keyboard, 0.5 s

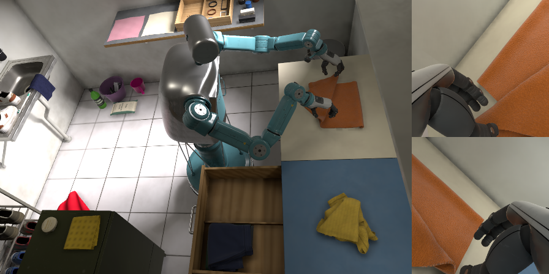R 252 1214 912, 10 100 -1, 99 -10 -13, 43, tips 15 18 124, 21 76 125, 4 76 125. L 344 1240 1181, -1 100 0, -94 -1 35, 31, tips 15 -25 124, 21 -70 125, 4 -72 125. Base. Camera 2121, -19 79 58, 97 24 0

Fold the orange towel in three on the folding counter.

L> d16 f20 w7 x3 thumb 0 0 1 index 0 2 0 middle 0 3 0
